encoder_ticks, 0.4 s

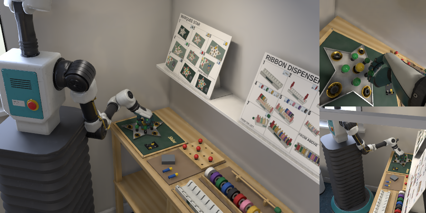R joints 16 -1 73 -36 -75 70, 493 -313 58, 0 -1 -100, 42 -91 0, 15, tips 15 32 124, 24 61 125, 6 62 125, -10 43 56, -22 42 51. Torso joints 447. Base. Camera -1188 -743 1160, 85 18 -49, 21 -98 1
2235,2032,2880,1635,1191,2848,15,15,32,124,24,61,125,6,62,125,-10,43,56,-22,42,51,447,0,0,2048

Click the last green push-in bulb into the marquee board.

2234,2032,2874,1634,1197,2853,1,15,42,122,24,58,125,6,55,123,-11,43,56,-21,41,51,447,0,0,2048
